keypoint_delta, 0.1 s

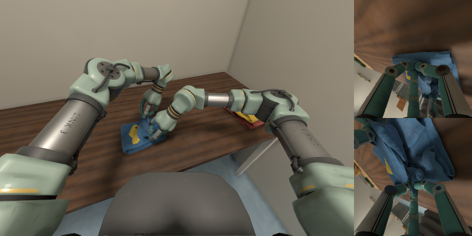R -114 436 322, -63 76 -13, 62 41 -67, 2, tips 0 -6 147, 8 5 144, -8 8 148. L -175 435 447, -50 80 -33, 72 59 37, 2, tips 0 13 144, 7 -1 147, -8 -1 146. Base. Head 0 45. Camera 1286, 0 71 70, 100 0 0

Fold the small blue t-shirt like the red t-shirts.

R503501501471480527522515471t500534474i468481471m538475461 L503501501522521513469474485t500474483i461519462m537519463 B500500500
